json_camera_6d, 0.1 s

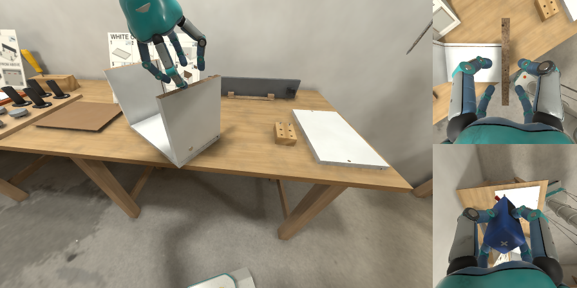R 540 -386 284, 0 74 67, -85 35 -39, 34, tips 0 -24 122, 23 0 122, 0 24 122, -25 0 122. L -68 -147 291, 28 46 84, 95 -24 -18, 60, tips 0 37 123, 37 0 123, 0 -37 123, -36 0 123. Base. Head -15 42. Camera 326, 0 -74 -67
{"right": {"position": [0.540, -0.386, 0.284], "rotation": [0.525, 0.573, -0.629, -0.851, 0.355, -0.387], "gripper": 0.034, "thumb": [0.000, -0.024, 0.122], "index": [0.023, 0.000, 0.122], "middle": [0.000, 0.024, 0.122], "ring": [-0.025, 0.000, 0.122]}, "left": {"position": [-0.068, -0.147, 0.291], "rotation": [-0.117, -0.856, 0.503, 0.954, -0.238, -0.184], "gripper": 0.060, "thumb": [0.000, 0.037, 0.123], "index": [0.037, 0.000, 0.123], "middle": [0.000, -0.037, 0.123], "ring": [-0.036, 0.000, 0.123]}, "base": [0.000, 0.000, 0.000], "head": [-0.261, 0.733]}

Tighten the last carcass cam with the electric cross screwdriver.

{"right": {"position": [0.540, -0.387, 0.282], "rotation": [0.525, 0.573, -0.629, -0.851, 0.355, -0.387], "gripper": 0.020, "thumb": [0.000, 0.014, 0.092], "index": [-0.024, 0.002, 0.074], "middle": [-0.001, -0.024, 0.072], "ring": [0.024, 0.001, 0.072]}, "left": {"position": [-0.068, -0.147, 0.291], "rotation": [-0.119, -0.856, 0.503, 0.953, -0.240, -0.182], "gripper": 0.059, "thumb": [0.000, 0.035, 0.123], "index": [0.034, 0.000, 0.123], "middle": [0.000, -0.034, 0.123], "ring": [-0.034, 0.000, 0.123]}, "base": [0.000, 0.000, 0.000], "head": [-0.259, 0.733]}
